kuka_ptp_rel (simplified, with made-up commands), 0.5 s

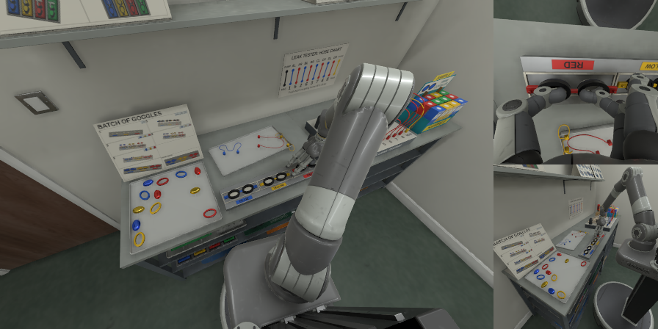R joints 40 35 4 102 -12 56 -153, 493 -301 876, -2 12 -99, -16 98 12, 21, tips 0 -28 158, 30 104 173, 0 16 160, -30 94 177. Torso joints 730. Base. Camera 13 138 1593, 61 -15 -78, -24 -97 0

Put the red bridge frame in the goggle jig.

PTP_REL {A1 0.27, A2 1.34, A3 0.19, A4 -0.18, A5 0.17, A6 -1.16, A7 -0.24}
GRIP(6.5)
